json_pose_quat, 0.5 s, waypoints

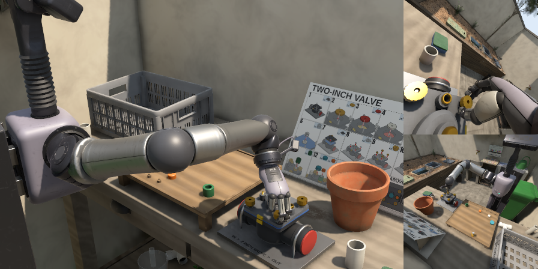R 446 -424 123, 1 0 -100, -36 -93 -1, 23, tips 12 22 104, 20 58 105, 5 58 105, -8 34 52. Base. Camera -179 -1133 768, 46 78 -42, 85 -53 -4
{"arm": {"position": [0.446, -0.424, 0.123], "rotation": [0.002, -0.983, 0.181, -0.003], "gripper": 0.023, "thumb": [0.012, 0.022, 0.104], "index": [0.020, 0.058, 0.105], "middle": [0.005, 0.058, 0.105], "ring": [-0.008, 0.034, 0.052]}, "base": [0.000, 0.000, 0.000]}

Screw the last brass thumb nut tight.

{"arm": {"position": [0.444, -0.423, 0.124], "rotation": [-0.001, -0.922, -0.388, -0.004], "gripper": 0.025, "thumb": [0.013, 0.022, 0.104], "middle": [0.006, 0.058, 0.106]}}
